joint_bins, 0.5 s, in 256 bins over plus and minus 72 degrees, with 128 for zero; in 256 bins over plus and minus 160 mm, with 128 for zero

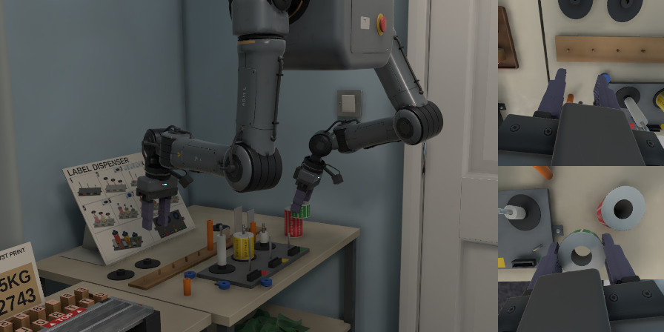R joints -35 -4 28 115 -44 -56 10, 254 -339 897, 34 4 -94, 13 -99 0, 56. L joints -2 4 -19 100 -3 -89 12, 425 132 939, 14 0 -99, -17 -98 -2, 40. Torso joints 632. Base. Camera -547 1247 1347, 52 -84 -18, -85 -52 -2

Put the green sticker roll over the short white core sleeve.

129 143 73 136 206 112 115 126 128 128 128 128 128 128 128 109 128 128 128 128
